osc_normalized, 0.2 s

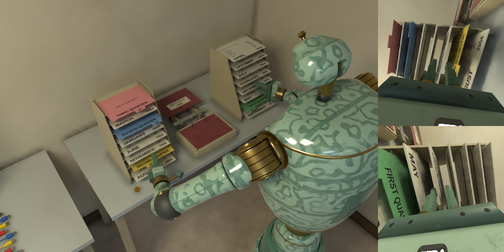R 615 -327 955, 94 35 -1, 1 1 100, 22. L 546 332 920, 94 -33 1, 0 -1 -100, 22. Base. Camera -390 722 2041, 62 -38 -69, -57 -82 -6

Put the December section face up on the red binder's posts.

[0.002, -0.003, -0.003, 0.000, 0.000, 0.000, 1.00, 0.000, 0.000, 0.000, 0.000, 0.000, 0.000, 0.61, 0.000, 0.000, 0.000]
